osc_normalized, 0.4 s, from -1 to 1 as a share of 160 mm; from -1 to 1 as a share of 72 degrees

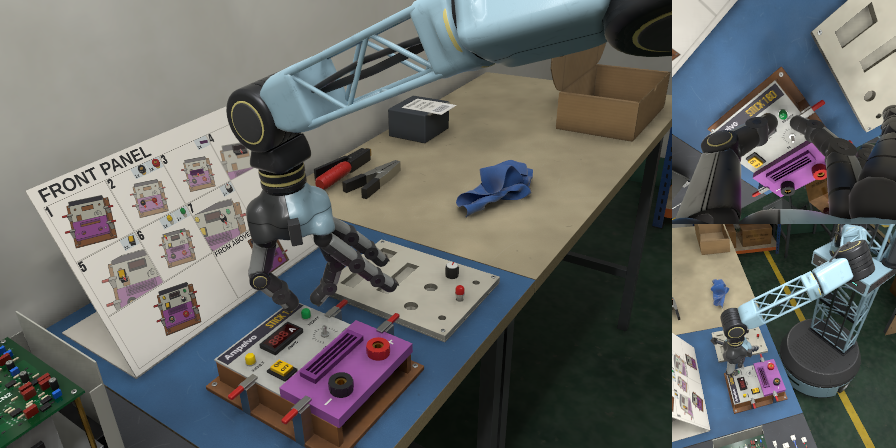R 842 90 87, -4 -2 -100, -91 -41 5, 16, tips 0 -21 176, 30 124 157, 0 18 178, -30 120 161. Camera 592 814 621, 23 -85 -48, -97 -22 -7

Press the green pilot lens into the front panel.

[-0.001, -0.007, -0.054, 0.002, -0.003, 0.000, 0.97, 0.000, 0.038, 0.000, 0.000, 0.000, 0.000, 0.000, -0.034, 0.000, 0.000, 0.000, 0.000]
